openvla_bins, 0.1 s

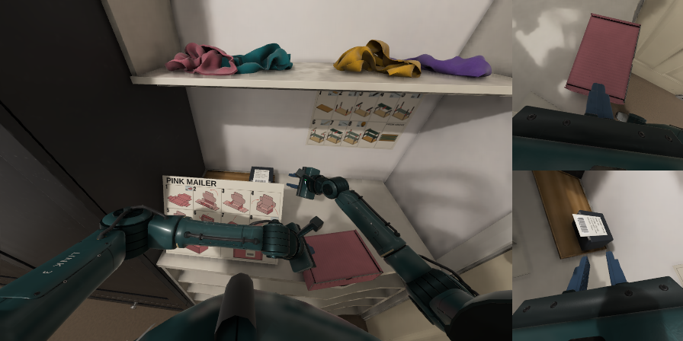R 145 40 710, -47 -6 88, 24 -97 6, 30. L 162 242 514, 58 44 69, 23 73 -65, 0. Base. Head -5 40. Camera 1421, 0 -77 -64

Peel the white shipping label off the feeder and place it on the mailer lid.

123 131 132 151 130 117 70 128 128 128 128 128 128 0 128 128 128 128 128
